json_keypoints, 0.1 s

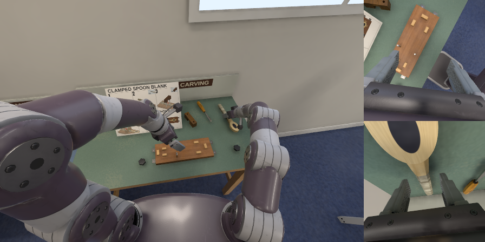R 687 -321 37, 58 17 -79, -29 96 -1, 58. L 345 25 273, 22 -38 -90, -89 -45 -3, 94. Base. Head 0 50. Camera 20 -1 769, 64 0 -77, 0 -100 0
{"right": {"points": [616.6, -341.8, 131.8, 697.9, -358.7, 36.8, 675.5, -284.0, 36.4]}, "left": {"points": [319.2, 70.1, 381.2, 294.1, -0.4, 271.4, 396.1, 50.5, 274.6]}, "base": [0.0, 0.0, 0.000], "head": [-0.001, 0.872]}

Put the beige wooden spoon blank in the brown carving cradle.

{"right": {"points": [623.4, -338.8, 117.6, 705.2, -356.0, 23.1, 683.0, -281.2, 22.5]}, "left": {"points": [318.7, 70.2, 381.2, 293.6, -0.4, 271.5, 395.6, 50.4, 274.7]}, "head": [-0.003, 0.871]}
